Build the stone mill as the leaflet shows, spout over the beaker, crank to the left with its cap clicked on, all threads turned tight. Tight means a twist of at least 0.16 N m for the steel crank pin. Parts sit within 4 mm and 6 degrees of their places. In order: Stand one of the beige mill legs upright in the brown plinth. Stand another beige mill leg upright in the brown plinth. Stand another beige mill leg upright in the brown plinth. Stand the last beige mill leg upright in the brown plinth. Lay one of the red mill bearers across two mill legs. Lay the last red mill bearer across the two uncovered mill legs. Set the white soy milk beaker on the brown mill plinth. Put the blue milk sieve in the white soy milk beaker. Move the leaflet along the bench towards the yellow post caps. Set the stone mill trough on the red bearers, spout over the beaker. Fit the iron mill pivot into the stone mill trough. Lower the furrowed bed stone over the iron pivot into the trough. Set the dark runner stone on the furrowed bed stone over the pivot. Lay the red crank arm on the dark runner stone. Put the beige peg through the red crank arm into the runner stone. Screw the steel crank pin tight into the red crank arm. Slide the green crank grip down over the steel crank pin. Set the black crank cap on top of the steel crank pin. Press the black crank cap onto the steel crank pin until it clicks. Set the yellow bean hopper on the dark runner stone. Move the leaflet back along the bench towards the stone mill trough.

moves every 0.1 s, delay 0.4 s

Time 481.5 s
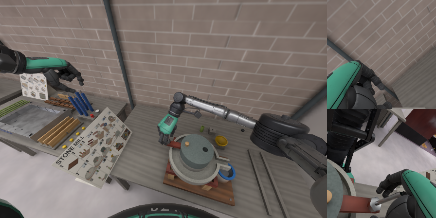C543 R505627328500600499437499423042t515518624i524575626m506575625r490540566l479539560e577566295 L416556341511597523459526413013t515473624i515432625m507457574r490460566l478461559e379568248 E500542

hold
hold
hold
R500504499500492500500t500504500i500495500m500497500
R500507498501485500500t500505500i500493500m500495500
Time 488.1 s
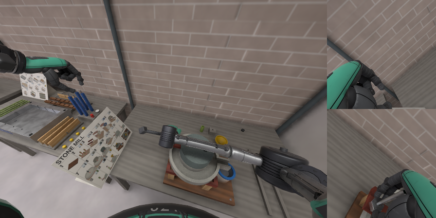C543 R505629328501600500525500597019t514529624i525564626m506562625r490543556l478542551e581585280 L416556341511597523459526413013t515473624i515432625m507457574r490460566l478461559e379568248 E500542

R499500499500507500500m500491496
R499500499500508500500
R500500499500508500500
R500499499500508500500e493500502
R500500499500508500500
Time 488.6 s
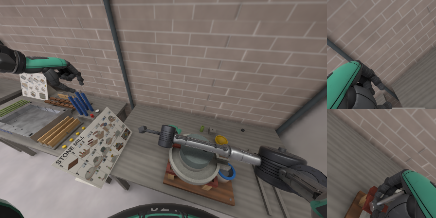C543 R505629328501600500527500596018t514530624i524564626m506562624r490543556l478542551e580585280 L416556341511597523459526413013t515473624i515432625m507457574r490460566l478461559e379568248 E500542

R500500500500508500500
R500500500500508500500
R500499500500507500500
Rt510526490
R500500499500502500500
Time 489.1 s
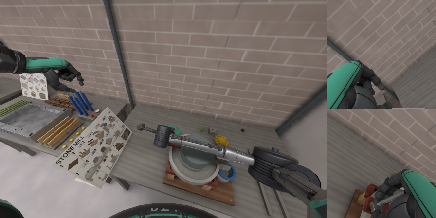C543 R505629328501600500540499592018t512530624i523563626m506562624r490543556l478542551e576587281 L416556341511597523459526413013t515473624i515432625m507457574r490460566l478461559e379568248 E500542

hold
hold
hold
Rt506513496i499491497m500495498
R500499500t499500500i500499500m500499500
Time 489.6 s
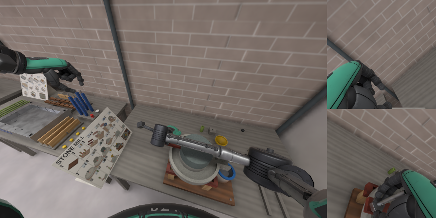C543 R505630328501600501549499587018t512530623i523563626m506563624r490543556l478542551e574588281 L416556341511597523459526413013t515473624i515432625m507457574r490460566l478461559e379568248 E500542

R500498500t500499500i500501500m500501500
R500497500t500499500i499502500m500502500
R500495500t501499500i499503500m500503500
R500493500500498500500t501498500i500503500m500503500
R500494500500486500500t502492500i500508499m500509500r500498503l501498502
R501497500500473500500t502491500i500509499m500509500r500499503l500499503
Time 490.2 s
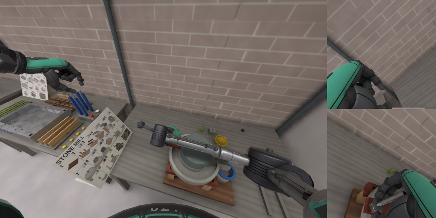C543 R505630328501600501549499587021t511528624i524564626m506563625r490543556l478542551e574588281 L416556341511597523459526413013t515473624i515432625m507457574r490460566l478461559e379568248 E500542

R501499500500459500500t502493501i500507500r500498507l501498506e540481497
R501499500499451500500t502497500r500500504l500499504
R501498500499446500500r500499502
R501498500499446501500t501500500m500501501r500500502l500500502e539471493
R500498501500453501500
